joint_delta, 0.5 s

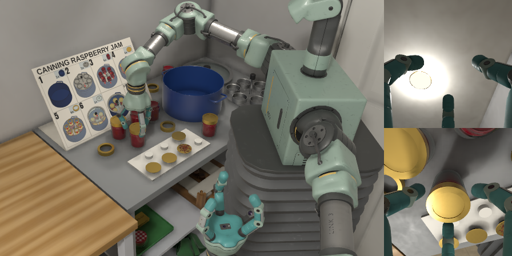R joints 102 44 -117 102 -109 83 41, 498 -257 79, 0 0 -100, -98 18 0, 68, tips 0 -42 147, 37 22 146, -36 21 146. L joints 42 77 -79 122 -3 151 -30, 301 391 394, -1 0 100, 12 -99 0, 71, tips 0 44 146, 37 -22 146, -38 -22 146. Torso joints 380. Base. Camera 441 919 926, -9 -81 -58, -100 8 6

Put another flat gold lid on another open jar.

R526509500519508520478495t500502500i498498500m501499500 L500500500501500500500501t500499500i500500500m500500500 B500500500
